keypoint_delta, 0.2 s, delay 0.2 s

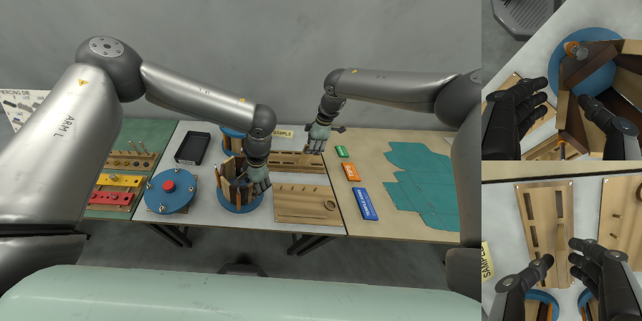R 318 536 503, 0 100 -1, -5 -1 -100, 19, tips 0 -20 145, 23 18 147, 0 17 147, -23 18 147. L 46 539 312, 0 100 0, -66 0 75, 42, tips 0 32 145, 23 -28 146, 0 -28 147, -23 -27 146. Base. Camera 680, 0 78 63, 100 0 0

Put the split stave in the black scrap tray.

R500499500498500481500500520t500508500i500492500m500494500r500492500 L500499500508501490491501509t500494500i500506500m500508500r500508500 B500500500
